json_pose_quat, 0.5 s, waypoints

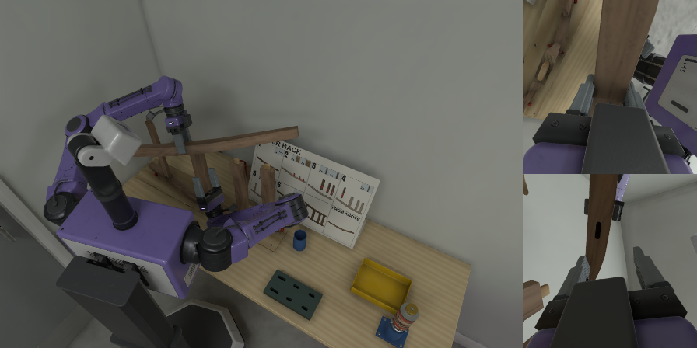R 370 -74 443, 40 30 86, -91 27 33, 74. L 426 13 512, -34 -24 -91, -92 -11 37, 48. Base. Camera -341 -524 1381, 62 20 -76, 28 -96 -3
{"right": {"position": [0.370, -0.074, 0.443], "rotation": [0.752, 0.009, 0.261, 0.605], "gripper": 0.074}, "left": {"position": [0.426, 0.013, 0.512], "rotation": [0.205, 0.742, -0.636, -0.052], "gripper": 0.048}, "base": [0.000, 0.000, 0.000]}

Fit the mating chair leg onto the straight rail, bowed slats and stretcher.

{"right": {"position": [0.355, -0.101, 0.419], "rotation": [0.952, -0.119, 0.232, 0.162]}, "left": {"position": [0.473, 0.036, 0.517], "rotation": [0.110, 0.693, -0.712, -0.022], "gripper": 0.038}, "base": [0.000, 0.000, 0.001]}
